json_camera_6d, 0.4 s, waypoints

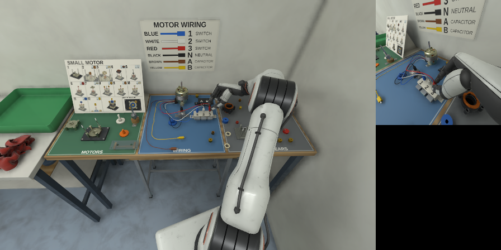R 135 -109 987, -58 71 41, -41 -69 60, 0, tips 22 51 176, 23 80 178, 9 64 89, -14 61 79, -31 60 72. Base. Camera 717, 0 -69 -73
{"arm": {"position": [0.135, -0.109, 0.987], "rotation": [-0.702, -0.176, -0.690, -0.415, -0.686, 0.597], "gripper": 0.000, "thumb": [0.022, 0.051, 0.176], "index": [0.023, 0.080, 0.178], "middle": [0.009, 0.064, 0.089], "ring": [-0.014, 0.061, 0.079], "little": [-0.031, 0.060, 0.072]}, "base": [0.000, 0.000, 0.000]}

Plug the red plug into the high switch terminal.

{"arm": {"position": [0.135, -0.110, 0.988], "rotation": [-0.663, -0.188, -0.725, -0.411, -0.718, 0.562], "gripper": 0.000, "thumb": [0.023, 0.059, 0.174], "index": [0.024, 0.073, 0.176], "middle": [0.009, 0.064, 0.088], "ring": [-0.014, 0.061, 0.079], "little": [-0.030, 0.060, 0.072]}, "base": [0.000, 0.000, 0.000]}
